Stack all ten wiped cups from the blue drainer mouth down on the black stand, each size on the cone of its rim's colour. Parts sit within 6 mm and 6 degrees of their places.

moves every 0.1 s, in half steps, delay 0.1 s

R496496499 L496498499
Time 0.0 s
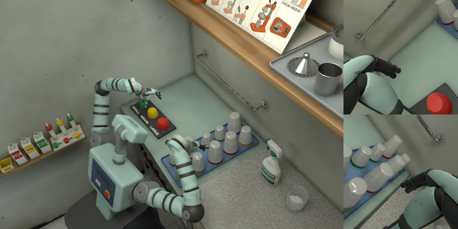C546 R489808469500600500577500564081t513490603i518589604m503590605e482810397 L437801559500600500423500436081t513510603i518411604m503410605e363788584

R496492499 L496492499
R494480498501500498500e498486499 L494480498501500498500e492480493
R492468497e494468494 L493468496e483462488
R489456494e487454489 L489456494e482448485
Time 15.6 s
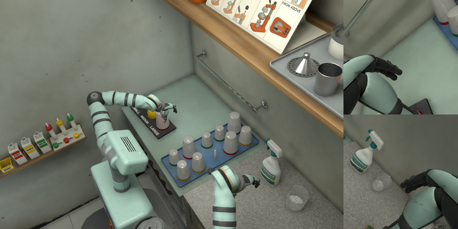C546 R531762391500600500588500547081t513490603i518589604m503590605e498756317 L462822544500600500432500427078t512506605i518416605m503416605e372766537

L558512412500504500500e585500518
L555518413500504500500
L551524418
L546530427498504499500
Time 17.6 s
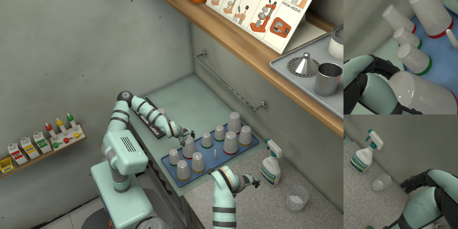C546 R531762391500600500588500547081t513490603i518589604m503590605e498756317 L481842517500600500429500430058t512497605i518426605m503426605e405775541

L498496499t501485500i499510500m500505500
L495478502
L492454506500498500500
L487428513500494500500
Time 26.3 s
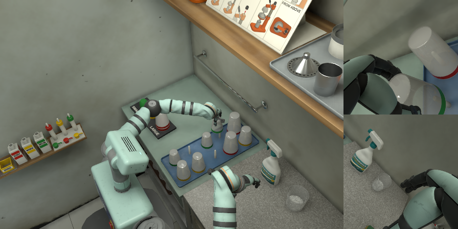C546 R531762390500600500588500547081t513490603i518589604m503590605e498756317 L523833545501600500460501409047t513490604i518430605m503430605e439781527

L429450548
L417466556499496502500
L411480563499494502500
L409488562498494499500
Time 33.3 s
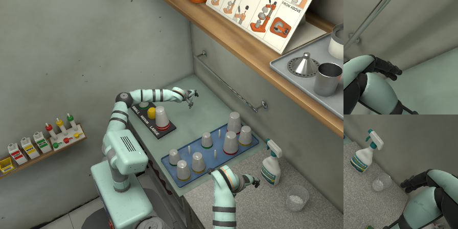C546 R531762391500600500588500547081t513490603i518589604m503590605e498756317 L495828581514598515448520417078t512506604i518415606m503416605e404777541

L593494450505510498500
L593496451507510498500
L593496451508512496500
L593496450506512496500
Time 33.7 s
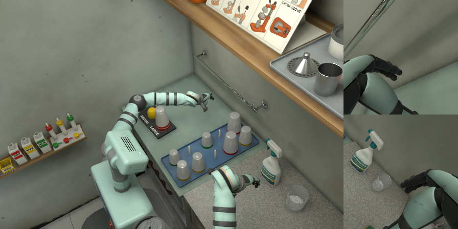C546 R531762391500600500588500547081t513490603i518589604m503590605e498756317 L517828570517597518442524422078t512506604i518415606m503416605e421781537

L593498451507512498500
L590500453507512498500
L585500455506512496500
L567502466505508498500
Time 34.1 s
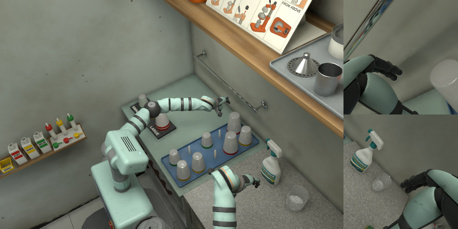C546 R531762391500600500588500547081t513490603i518589604m503590605e498756317 L538828560520596520435528429078t512506604i518415606m503416605e440785526

L544502475505506498500
L521500488
L503498499
hold
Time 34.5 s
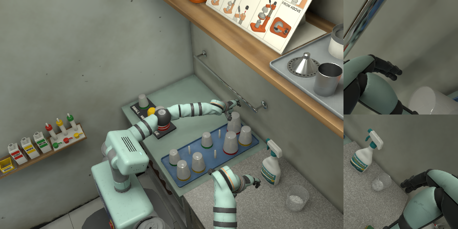C546 R532762390500600500588500547081t513490603i518589604m503590605e498756317 L550829554522595522432531433078t512506604i518415606m503416605e451788516

hold
hold
hold
L494496500
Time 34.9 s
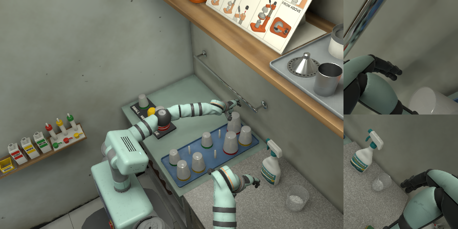C546 R531762391500600500588500547081t513490603i518589604m503590605e498756317 L550829555522595522432531433078t512506604i518415606m503416605e451788516

L491496501
hold
hold
L496498499
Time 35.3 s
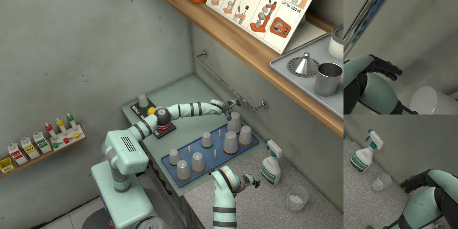C546 R531762391500600500588500547081t513490603i518589604m503590605e498756317 L549829555522595522432531433078t512506604i518415606m503416605e450788516

hold
L496508499t500495500i500503500m500504500
L497540497t500490500i500508500m500510500
L498564495t500488500i500511500m500512500
L499554497t500489500i500510500m500512500
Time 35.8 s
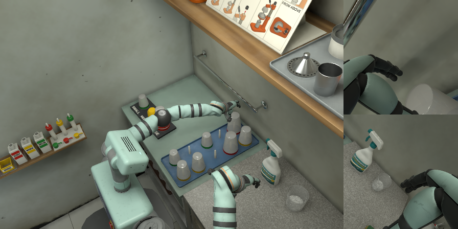C546 R531762390500600500588500547081t513490603i518589604m503590605e498756317 L550833555522595522432531433070t513502605i518419606m503420605e451791516

L496532499t500495500i500510500m500505500
L494514498t501495500i499500500m501500500
Lt501489500i500504500m501502499
Lt502483500i499508501m501504500
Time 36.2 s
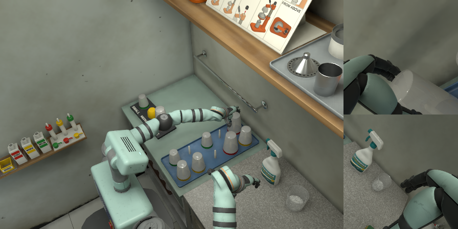C546 R531762390500600500588500547081t513490603i518589604m503590605e498756317 L550841554522595522432531433060t512498604i518424606m503426605e452795514

L497502501t502485500
Lm500506500
Li500510500
L496496501e502492501
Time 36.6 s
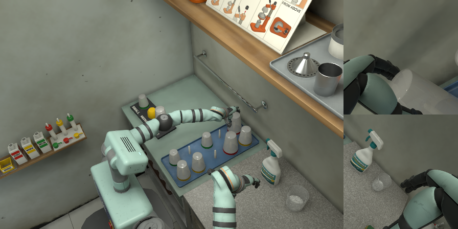C546 R531762390500600500588500547081t513490603i518589604m503590605e498756317 L550841554522595522432531433059t512496604i518423606m503425605e452795513

L492478504
L487452506
L475426506t501485499i499509500m500505499
L460412505
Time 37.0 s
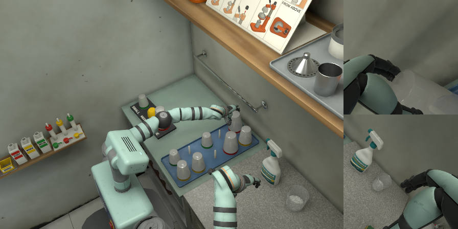C546 R532762391499600500588500547081t513490603i518589604m503590605e498756317 L549835555522595522432531433057t513495605i518425606m503426605e448789519

L445412507
L433418511
L423426514e429450548
L417434514e426452542
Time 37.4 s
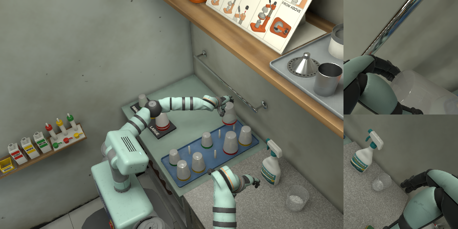C546 R531762390500600500588500547081t513490603i518589604m503590605e498756317 L538819557523595522433532433057t513495604i518425605m503427605e437781528

L412440516
L408448517
L404454516
L401458517
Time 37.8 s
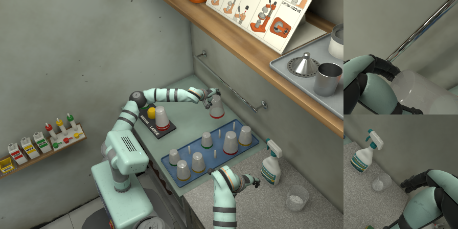C546 R531762391499600500588500547081t513490603i518589604m503590605e498756317 L520807560523595522433532433057t513495604i518425605m503427605e419771537

L401462517
L399466516
L399470518
L399474518
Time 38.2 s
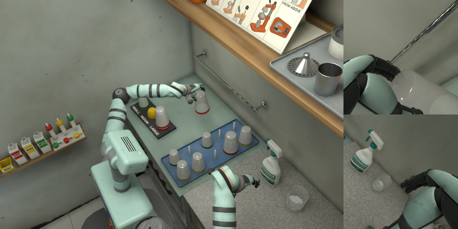C546 R531762391500600500588500547081t513490603i518589604m503590605e498756317 L499799563523595522433532434057t513495604i518425605m503427605e397767540

L399478518t499485499m501505500
L397480518
L397482518
L397486518
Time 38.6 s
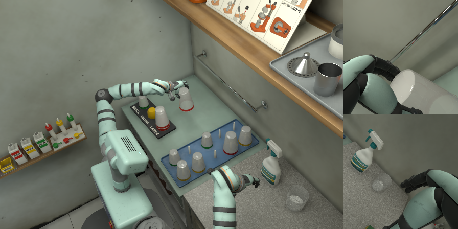C546 R531762391500600500588500547081t513490603i518589604m503590605e498756317 L477795567523595522433532433057t512495604i518425605m503426605e376765537

L397492518
L399496518
L404502516
L417510514e439506462
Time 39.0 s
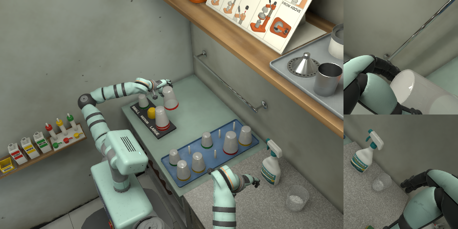C546 R531762391500600500588500547081t513490603i518589604m503590605e498756317 L454793571523595522432532433057t512495604i518425605m503426605e356763529

L442516510
L467518504t502485499
L485510501
L496500499499500502500
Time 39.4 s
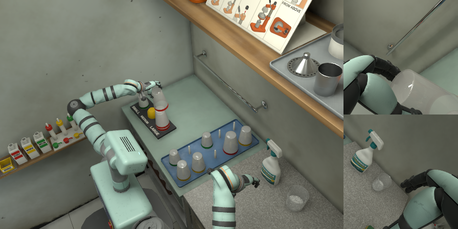C546 R531762391500600500588500547081t513490603i518589604m503590605e498756317 L441797573523595522432532433057t512495604i518425605m503426605e346764522

hold
hold
hold
hold
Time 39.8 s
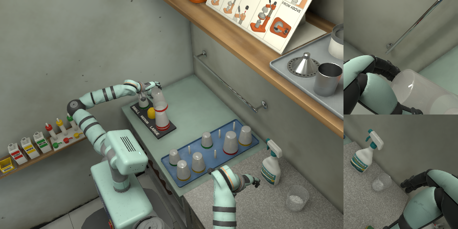C546 R531762391500600500588500547081t513490603i518589604m503590605e498756317 L441798573522595522432531433057t513495604i518425605m503426605e346764522

L499496497
L501496498
hold
hold
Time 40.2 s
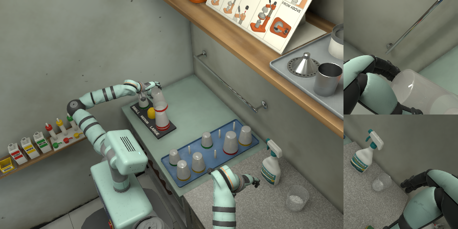C546 R531762391500600500588500547081t513490603i518589604m503590605e498756317 L441797573522595522432531433057t513495604i518425605m503426605e346764522

hold
L497492497496500507500
L498488495490500511500
L498490495493500508500
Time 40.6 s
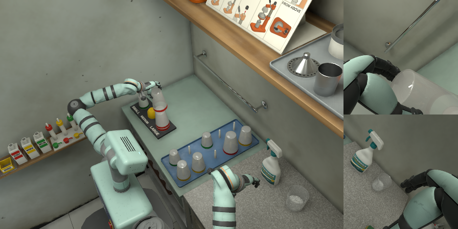C546 R531762391500600500588500547081t513490603i518589604m503590605e498756317 L441797573519596519431527432057t513495604i518425605m503426605e346764522

hold
L499496497
hold
L499500497t500486499i500508500
L499516497t500488499i500507500
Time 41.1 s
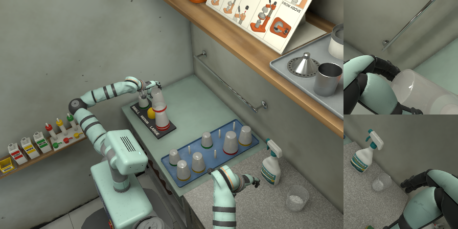C546 R531762391500600500588500547081t513490603i518589604m503590605e498756317 L440796573516597517431524432057t513495604i518425605m503426605e348764523

L499536497t500490500i500506500m500504499
L498556499
L498570499t500491500i499506500
L499576497i499505500m501503500
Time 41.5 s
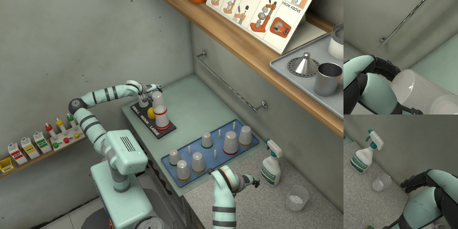C546 R531762391500600500588500547081t513490603i518589604m503590605e498756317 L441804573516597517431524432057t513495604i518425605m503427605e348764523

L497578497
L497570497t500491500
L499556497m500503500
L499540497
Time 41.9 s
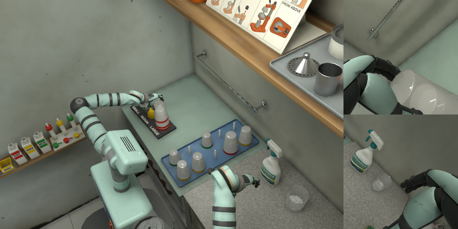C546 R531762391500600500588500547081t513490603i518589604m503590605e498756317 L440822573517597517431524432058t513496604i518424605m504426605e350764525

L499524497
L499510497t500492500
Lt501492500
hold
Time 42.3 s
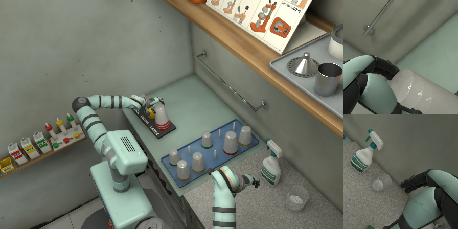C546 R531762390500600500588500547081t513490603i518589604m503590605e498756317 L441828572517597517431524432058t512495604i518423605m503425605e352765527

hold
L497500501t501494501i500505501m500503500
L497498501t500498500i500501500m500501500
L499496502t500501500i500499500m500499500
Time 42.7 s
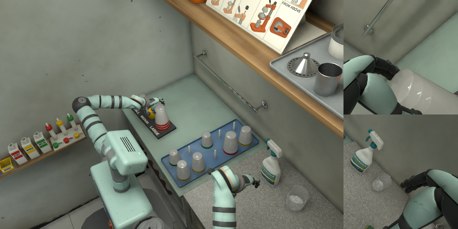C546 R531762391500600500588500547081t513490603i518589604m503590605e498756317 L441828572517597517431524432059t512495604i518423605m503425605e351765526

L499490502t500501500i500499500m500498500
L501472498499500502500t500501500i500498500m500498500
L506456494t500502500i500497500m500497500e494504498
L520452486497502501500t500506500i500494500m500494500
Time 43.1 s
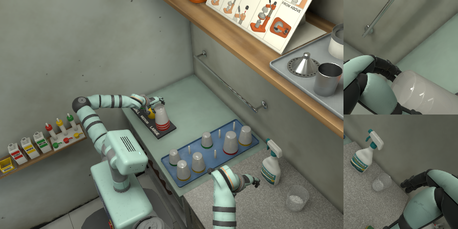C546 R531762391500600500588500547081t513490603i518589604m503590605e498756317 L441825572515597516430523432063t512497604i518421605m503423605e351765526

L536458476497502501500t501509500i500493500m500492500
L558470465497502503500i500496500
L578484457496502505500
L588496452496502505500
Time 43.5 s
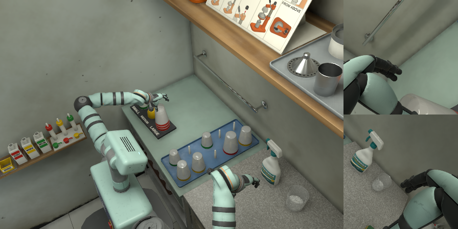C546 R531762391500600500588500547081t513490603i518589604m503590605e498756317 L449817568514598514429520432078t512506604i518414605m503416605e355765529

L591502449497502503500
L590504446497502503500
L588506448497502503500
L588508448497502503500
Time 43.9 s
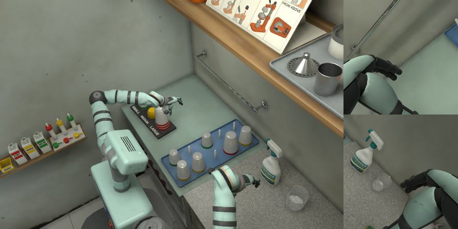C546 R531762391500600500588500547081t513490603i518589604m503590605e498756317 L469818557511599511428516433079t513507604i518415605m503415605e373766537

L588510448497502503500
L588512448497504503500e602508503
L588512448497504503500e603506495
L587512449497502503500e601508488
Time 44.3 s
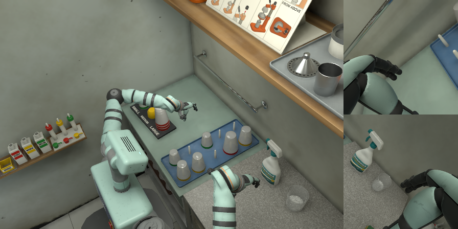C546 R531762391500600500588500547081t513490603i518589604m503590605e498756317 L489821546508599508426511434079t513507604i518415605m503415605e395768540

L587512449495502502500e601512482
L587512449497502503500e598514474
L587514449497502503500e598516466
L587516449497502503500e599520458
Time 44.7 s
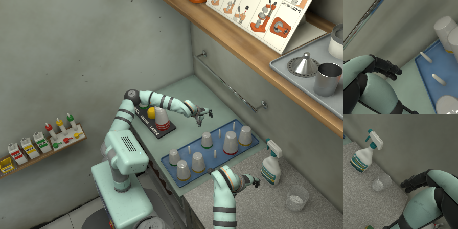C546 R531762391500600500588500547081t513490603i518589604m503590605e498756317 L509824535504600505425506434079t513507604i518415605m503415605e418770537

L587516449495502502500e593522451
L584516453496502501500
L576518456497502501500
L560516466497502501500
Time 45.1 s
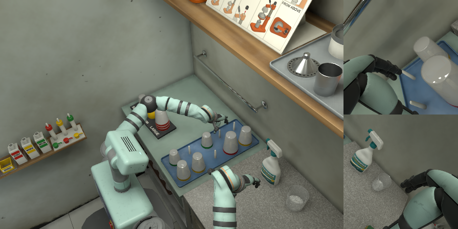C546 R532762391500600500588500547081t513490603i518589604m503590605e498756317 L529829524501600501424502435079t513507604i518415605m503415605e438775527

L539514478498502499500
L518508489
L503500499
hold
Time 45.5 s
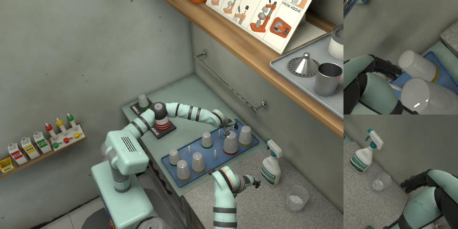C546 R532762390500600500588500547081t513490603i518589604m503590605e498756317 L540832518500600500423500436079t513507604i518415605m503415605e448779518

hold
hold
hold
L497498503
hold
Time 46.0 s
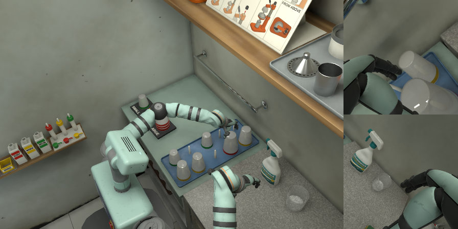C546 R532762390500600500588500547081t513490603i518589604m503590605e498756317 L539832519500600500423500436079t513507604i518415605m503415605e448779519

hold
hold
L498524499t500493500i500506500m501506500
L501548498t500488500i500512500m501511500
L501544498t500488500i500512500m500512500
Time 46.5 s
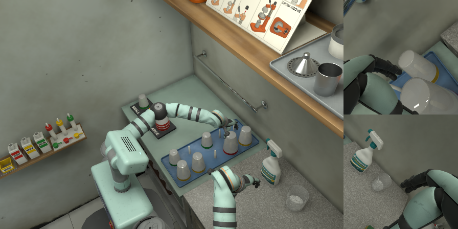C546 R531762390500600500588500547081t513490603i518589604m503590605e498756317 L539835519500600500423500436077t513505604i518416605m503416605e448780519

L498528499t500489500i500511500m500512500
L496510501t500498500i500501500m499500500
Lt500493501i500503501m500499500
Lt501486500i499506500m500500499
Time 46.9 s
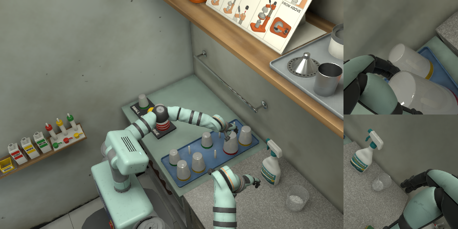C546 R531762390500600500588500547081t513490603i518589604m503590605e498756317 L540841519500600500423500436058t513497604i518426605m503427605e449784518

Lt501486500i499508500m501503500
Li499510500m500505500
Lt501487499i500511500
L496496501
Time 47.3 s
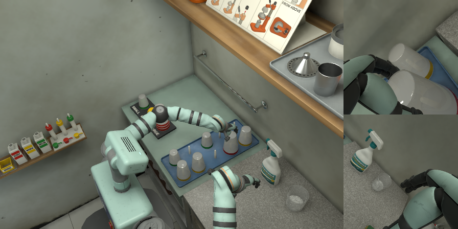C546 R531762390500600500588500547081t513490603i518589604m503590605e498756317 L540841519500600500423500436057t513495605i518425605m503426605e449784518

L493478502
L489456507500498500500
L482430511500496500500
L474412514500496500500e481450512
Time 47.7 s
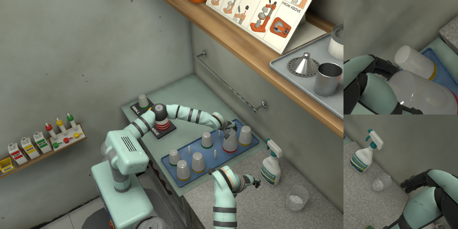C546 R532762391499600500588500547081t513490603i518589604m503590605e498756317 L539836520500600500424500435057t513495604i518426606m503426605e447782519

L459410520500494500500e470446519
L446412528500494500500e457450527
L437420536499494502500
L429428541499494502500
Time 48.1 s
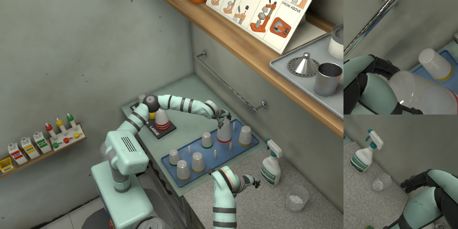C546 R531762390500600500588500547081t513490603i518589604m503590605e498756317 L528815526501600500427501432057t513495604i518426606m503426605e436768526

L422438543500494500500
L419446546500494500500
L414452547499494502500
L412456548499494502500
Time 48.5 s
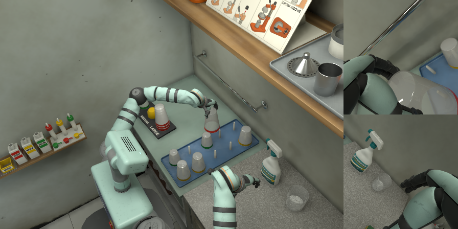C546 R531762391499600500588500547081t513490603i518589604m503590605e498756317 L513804534501600500430501429057t513495604i518426606m503426605e424763532

L411462550499494502500
L411468550499494502500
L409472551499494502500
L408474553499494502500
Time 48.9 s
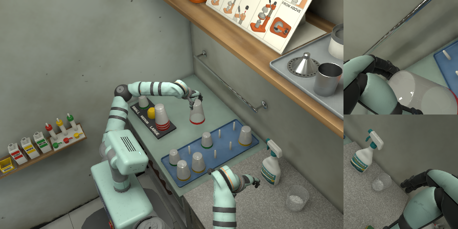C546 R531762391499600500588500547081t513490603i518589604m503590605e498756317 L493797545501600500433501426057t513495604i518426606m503426605e405760537

L409478551500494500500
L409482551500494500500
L407484550499494502500
L407486550499494502500t500486500m501504500
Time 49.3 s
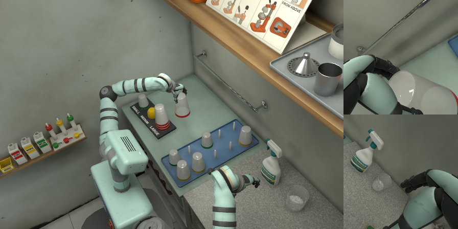C546 R531762391500600500588500547081t513490603i518589604m503590605e498756317 L473793556501600500436501423057t513495604i518426606m503426605e386760538

L409488551499494502500
L409492549499494502500
L412496548500494500500
L420498542502494501500
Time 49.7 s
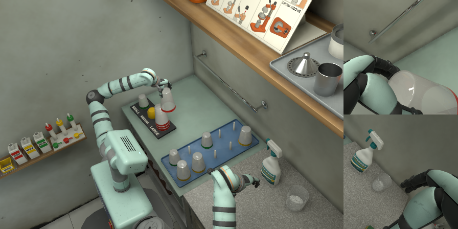C546 R531762391500600500588500547081t513490603i518589604m503590605e498756317 L453791567501600499439500420057t512495605i518426606m504426606e369762534

L438502534
L459504522500496500500
L480502510
hold
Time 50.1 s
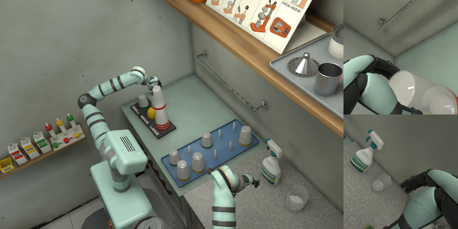C546 R531762391500600500588500547081t513490603i518589604m503590605e498756317 L441793574501600500442500418057t512495605i518426606m504426606e359763530

hold
hold
hold
hold
hold
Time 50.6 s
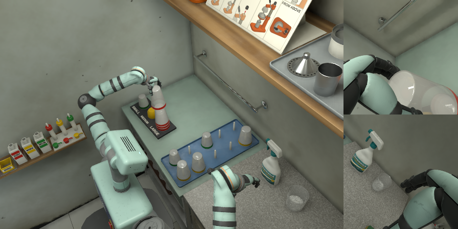C546 R531762391500600500588500547081t513490603i518589604m503590605e498756317 L441793574501600500442500418057t512495605i518426606m504426606e358764530

L499496496
hold
hold
hold
L498516495t502488500i499508500m500504499
